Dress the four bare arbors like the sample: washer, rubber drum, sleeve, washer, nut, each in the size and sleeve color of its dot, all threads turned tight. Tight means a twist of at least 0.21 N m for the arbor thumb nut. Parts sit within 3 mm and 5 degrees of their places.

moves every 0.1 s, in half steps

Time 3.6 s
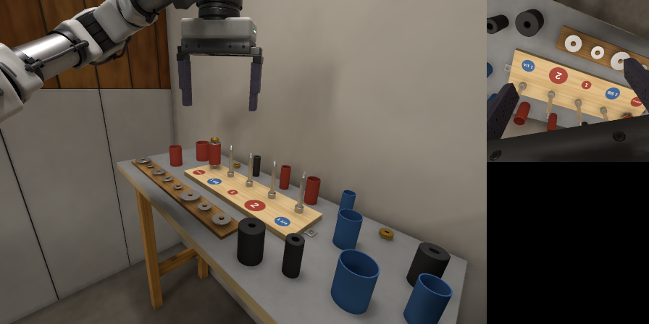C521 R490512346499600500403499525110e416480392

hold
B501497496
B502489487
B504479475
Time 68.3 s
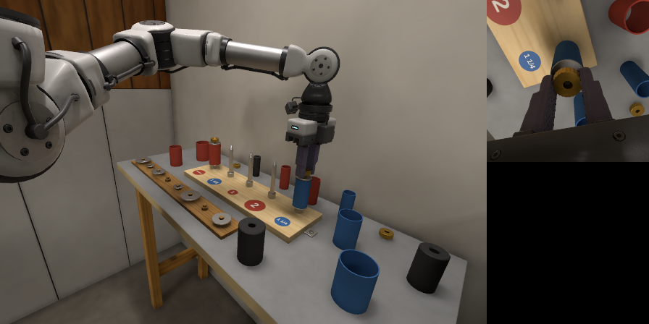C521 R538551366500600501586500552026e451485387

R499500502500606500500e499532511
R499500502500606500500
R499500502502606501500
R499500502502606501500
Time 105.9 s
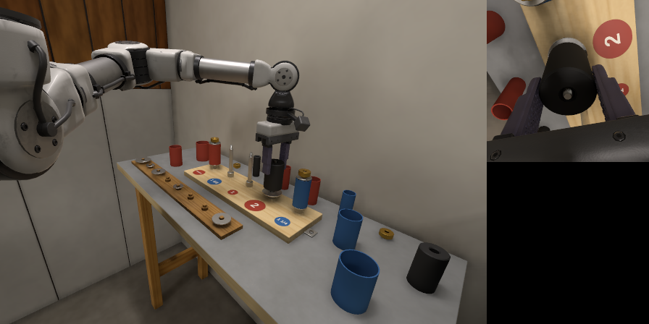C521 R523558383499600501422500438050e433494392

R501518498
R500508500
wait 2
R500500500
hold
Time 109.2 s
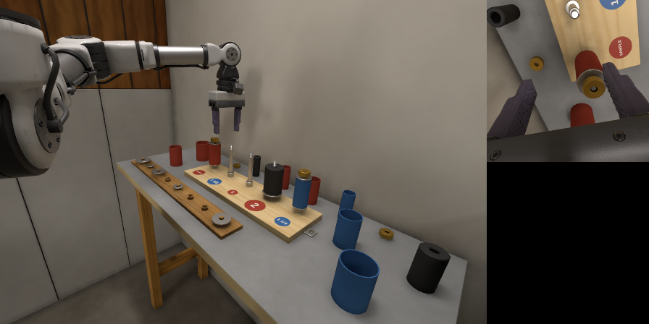C521 R487543432500600500421500438070e409493388

R438502588
R435506589
R436514587
R439524584
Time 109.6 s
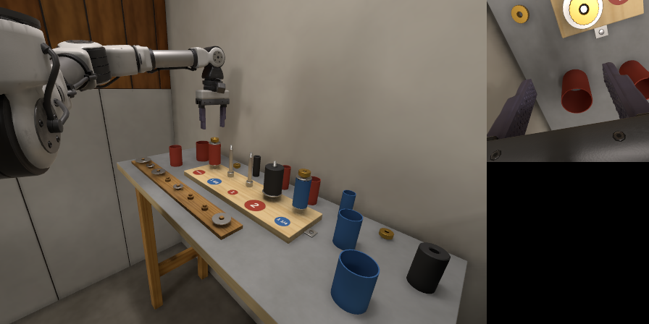C521 R474544451500600500421500438070e409495389

R443534581
R453550566500500500500
R466560548
R483552525
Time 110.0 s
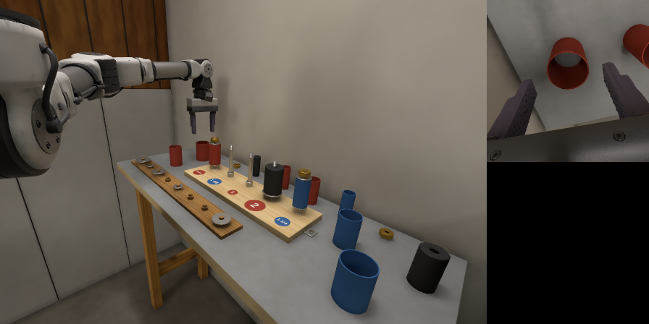C521 R463553465500600499421500438070e412501391

R495536511
R499516502
hold
R500500500
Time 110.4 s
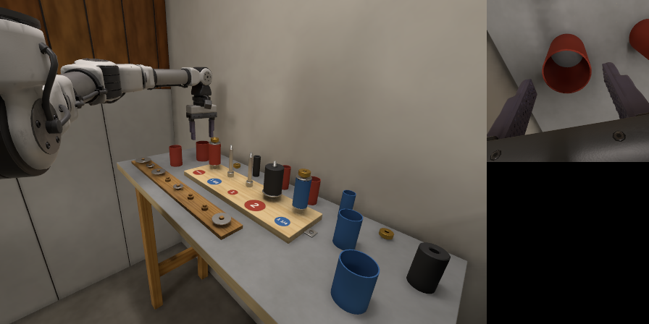C521 R462558467500600500421500438070e412504391

hold
R500502500
R501512503
R501526503
R501540503
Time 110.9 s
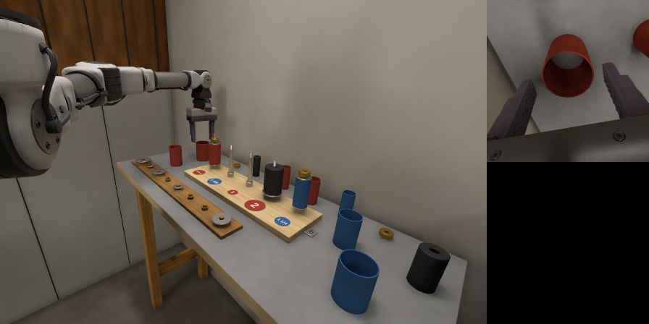C521 R463562467500600500421500438070e413505391

R502546501
R500540500
R500526500
R500512500
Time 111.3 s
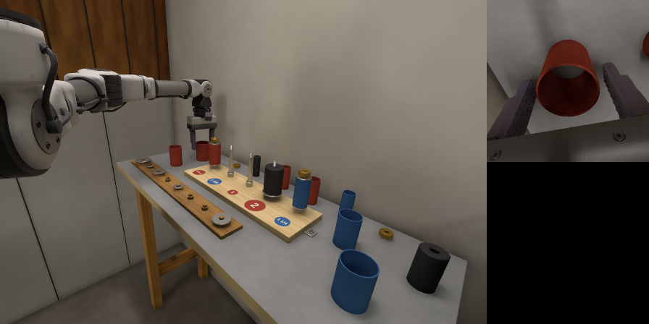C521 R463569467500600500421500438070e413509391

hold
hold
R500500500500500500478
hold
hold
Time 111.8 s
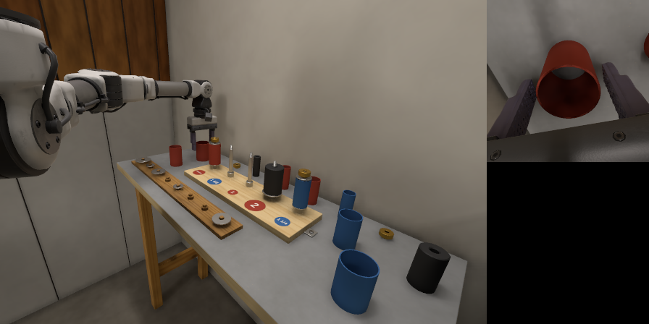C521 R463569467500600500421500438062e413509391

hold
hold
hold
hold
R500500500500500500495
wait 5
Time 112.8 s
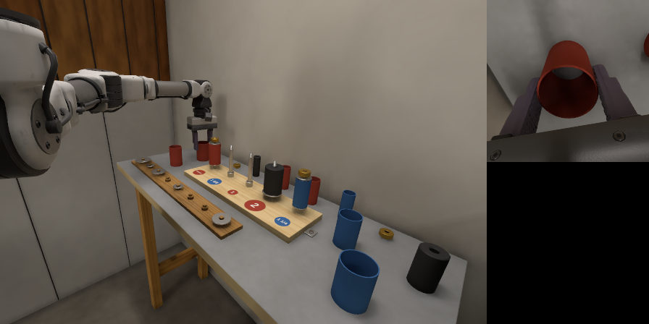C521 R463569467500600500421500438052e413509391

R500486500
R501468498
R503438495
R505416489
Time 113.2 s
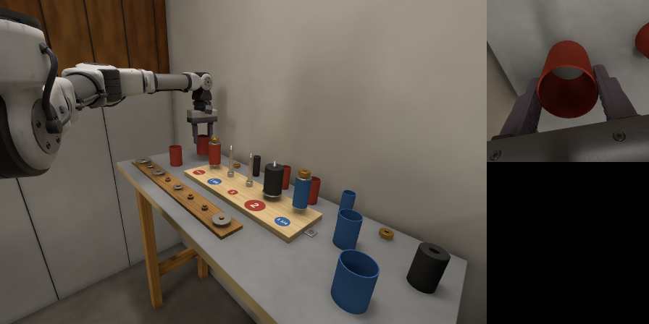C521 R463560466500600500421500438052e412506391

R513404482
R521404470
R532410456
R541422442
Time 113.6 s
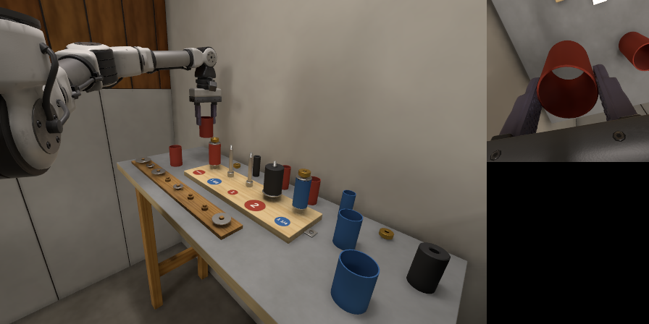C521 R469540459500600500421500438052e412496389

R549440430
R554456424
R560470418
R561482414
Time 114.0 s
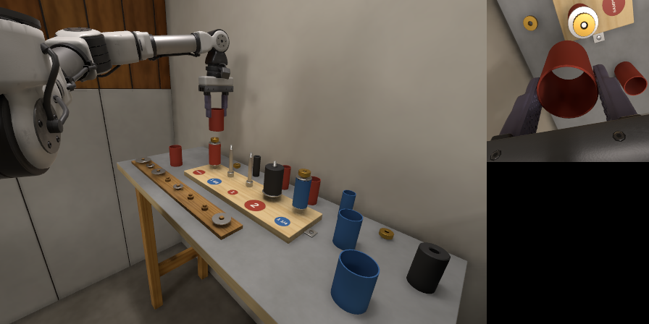C521 R480532442500600500421500438052e410489387

R561492414
R563500415
R564502413
R564502413
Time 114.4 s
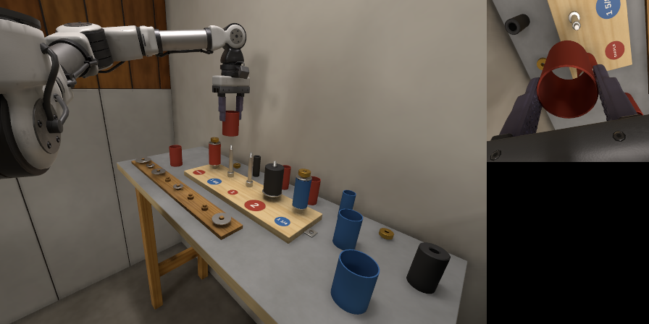C521 R494532424500600500422500438052e411487387

R564500413
R564500413
R561500414
R562502412
